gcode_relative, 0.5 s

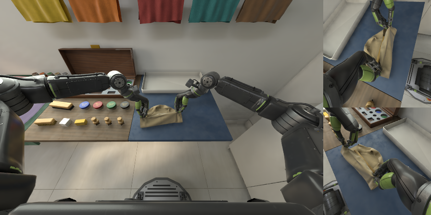R 476 -95 865, -46 21 -86, 78 56 -28, 0, tips 16 46 121, 21 58 125, 4 54 124, -12 52 121, -28 55 109. L 449 103 863, -43 1 -90, -67 67 33, 0, tips 15 -43 123, 21 -55 125, 4 -54 124, -13 -50 121, -28 -53 109. Base. Head 0 49. Camera 101 0 1325, 66 0 -75, 0 -100 0

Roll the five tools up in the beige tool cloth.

T1 G91 G1 X20.1 Y0.7 Z-8.1 A-2.1 B2.5 C3.1 S0.0
T2 G91 G1 X22.5 Y2.0 Z-8.9 A0.0 B3.3 C0.0 S0.0
